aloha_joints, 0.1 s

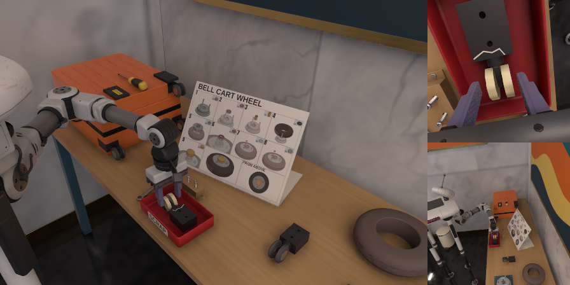R joints -22 90 91 126 91 90 16, 531 -255 53, 0 0 -100, -87 50 0, 51. Torso joints 561. Base. Camera -142 -635 745, 79 28 -55, 33 -94 0
[-0.384, 1.564, 1.580, 2.206, 1.580, 1.569, 0.272, 0.46, 0.561, 0.000, 0.000, 0.000]

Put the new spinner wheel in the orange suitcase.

[-0.290, 1.597, 1.510, 2.131, 1.513, 1.610, 0.112, 0.49, 0.561, 0.000, 0.000, 0.000]
